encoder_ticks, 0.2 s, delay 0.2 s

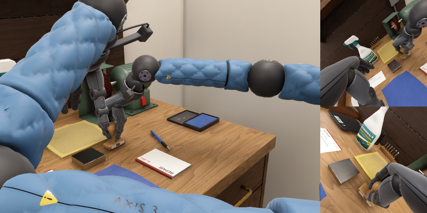R joints 99 1 -81 43 -113 61 -155, 750 3 42, 0 0 -100, 94 34 0, 7, tips 17 34 123, 24 56 125, 6 58 125, -13 51 121. L joints 107 38 -67 102 67 -98 57, 596 178 201, 0 0 -100, -100 0 0, 96, tips 17 13 122, 29 -106 123, 6 -107 125, -18 -107 121. Torso joints 242. Camera 108 479 424, 65 -68 -36, -73 -69 -2
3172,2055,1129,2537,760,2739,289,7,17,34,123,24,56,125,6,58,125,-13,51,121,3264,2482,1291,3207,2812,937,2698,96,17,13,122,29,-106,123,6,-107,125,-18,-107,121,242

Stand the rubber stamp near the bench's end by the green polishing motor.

3192,2085,1133,2588,766,2768,306,0,19,47,119,23,47,122,6,53,123,-13,50,121,3265,2482,1291,3207,2812,937,2699,96,17,13,122,29,-106,123,6,-107,125,-18,-107,121,242
